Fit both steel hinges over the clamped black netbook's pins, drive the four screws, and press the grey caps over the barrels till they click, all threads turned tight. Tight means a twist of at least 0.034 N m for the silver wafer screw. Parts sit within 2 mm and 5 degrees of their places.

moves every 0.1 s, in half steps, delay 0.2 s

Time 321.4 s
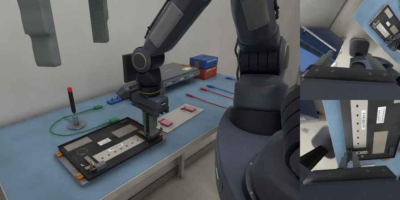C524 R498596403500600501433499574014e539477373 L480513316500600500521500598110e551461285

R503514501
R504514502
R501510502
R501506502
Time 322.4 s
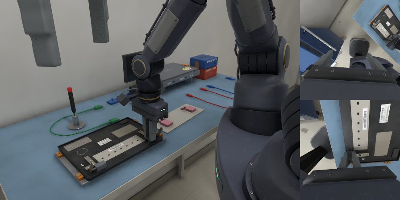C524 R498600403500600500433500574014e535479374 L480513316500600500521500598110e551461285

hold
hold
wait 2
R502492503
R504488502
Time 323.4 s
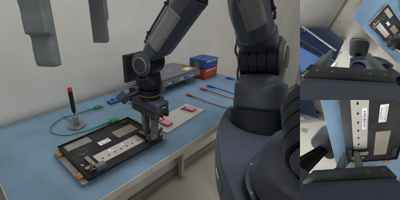C524 R498598404500600501433499574024e536478374 L480513316500600500521500598110e551461285

hold
R501500502500500500483
hold
R503498501
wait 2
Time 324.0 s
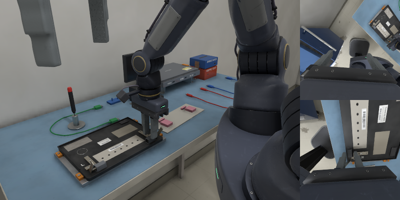C524 R498597404500600501433500574018e537478373 L480513316500600500521500598110e551461285

hold
R501502502
R501506502
R503508501
R503508501
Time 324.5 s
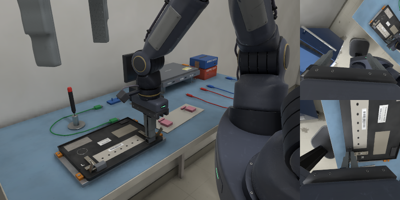C524 R498598404500600501433500574004e537478373 L480513316500600500521500598110e551461285

R503506501
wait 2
R503506501
R503508501
R504512502
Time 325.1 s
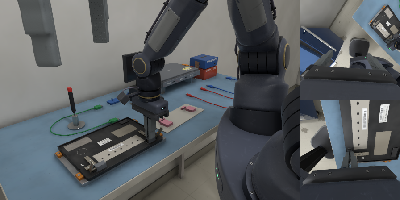C524 R498599403500600501433499574004e536478374 L480513316500600500521500598110e551461285

R504516502
R504518502
R504520502
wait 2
R502508503
R502494503500500500540
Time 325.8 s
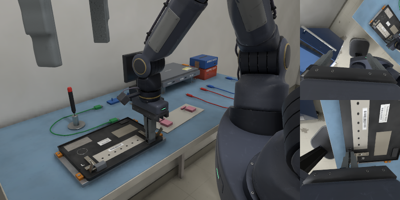C524 R498599403500600500433499574004e535478374 L480513316500600500521500598110e551461285

R502460503500500500540
R503424501500500500540
R504404500500500500540e571466487
R503402501500500500540
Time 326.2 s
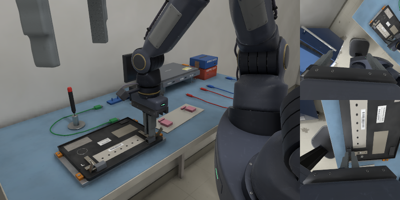C524 R498594404500600500433500574015e538477374 L479514316500600500521500598110e551461285

R501400502500500500540
R501402502500500500540
R503416501500500500540
R503432501502500499540
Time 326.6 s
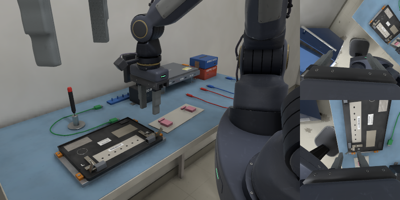C524 R498573404500600500433500574052e553470373 L480513316500600500521500598110e551461285

R503454501502500499536
R503476501
hold
R503496501
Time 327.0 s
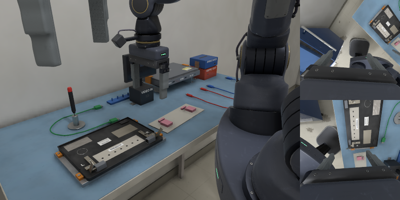C524 R498561404500600501433499574109e561467374 L480513316500600500521500598110e551461285

hold
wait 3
R504500502
hold
hold
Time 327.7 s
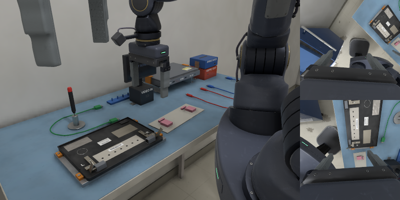C524 R498561404500600501433499574110e562467374 L480513316500600500521500598110e551461285

R503500501
hold
hold
hold
